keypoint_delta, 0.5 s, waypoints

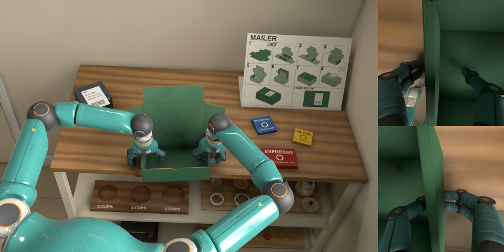R 121 1204 932, -8 99 15, 100 8 3, 5, tips 0 -11 129, 12 11 130, -12 12 130. L -99 1213 926, 3 99 15, 100 -3 2, 78, tips 0 49 146, 12 -47 147, -12 -46 147. Base. Camera 1234, 3 74 67, 100 -4 0

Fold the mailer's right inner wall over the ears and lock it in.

R501510502504500499495500498t500504499i500495497m500494497 L504417499491502501500498501t500497500i500502500m500497500 B500500500
